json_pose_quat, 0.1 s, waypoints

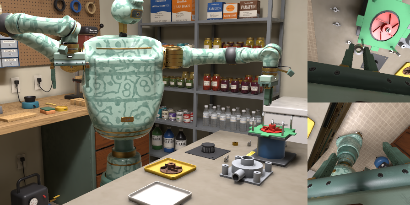R 362 -242 332, 0 0 -100, 0 -100 0, 110. L 342 599 227, -1 -1 -100, 67 -74 0, 23. Base. Camera 1687 -214 493, -96 21 -18, 22 98 0
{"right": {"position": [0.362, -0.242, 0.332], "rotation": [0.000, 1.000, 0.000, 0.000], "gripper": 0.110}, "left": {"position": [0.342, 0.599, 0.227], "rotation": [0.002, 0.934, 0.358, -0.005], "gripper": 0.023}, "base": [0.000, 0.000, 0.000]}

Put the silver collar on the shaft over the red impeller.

{"left": {"position": [0.397, 0.581, 0.239], "rotation": [0.002, 0.934, 0.357, -0.004], "gripper": 0.016}}
